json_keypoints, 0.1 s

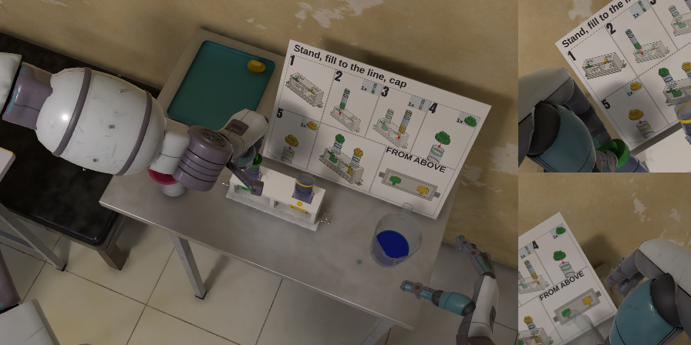R 692 -3 150, 13 86 -49, 99 -14 2, 119, tips 21 -12 152, 30 128 154, 5 128 155. L 590 405 193, 8 3 -100, -93 -36 -8, 0, tips 21 -45 152, 24 -74 155, 9 -55 83. Camera 226 3 1281, 29 30 -91, 71 -70 -1
{"right": {"points": [675.5, -106.8, 208.9, 622.7, 6.5, 148.7, 760.3, -13.0, 151.8], "thumb": [21.5, -12.4, 152.3], "index": [29.6, 128.3, 153.8], "middle": [5.3, 128.0, 154.5]}, "left": {"points": [580.4, 401.5, 312.6, 580.7, 400.9, 192.2, 599.2, 408.2, 193.8], "thumb": [21.4, -45.2, 152.1], "index": [23.8, -74.3, 154.7], "middle": [8.6, -55.2, 83.4]}}

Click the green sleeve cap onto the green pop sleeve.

{"right": {"points": [676.1, -106.5, 209.1, 623.4, 6.7, 149.0, 760.8, -12.7, 152.1], "thumb": [21.6, -12.5, 152.4], "index": [29.6, 128.4, 154.5], "middle": [5.3, 128.2, 154.5]}, "left": {"points": [580.1, 402.1, 312.6, 573.5, 399.2, 191.6, 604.9, 411.4, 194.4], "thumb": [21.4, -33.2, 153.1], "index": [22.8, -82.3, 154.7], "middle": [8.6, -54.2, 92.4]}}
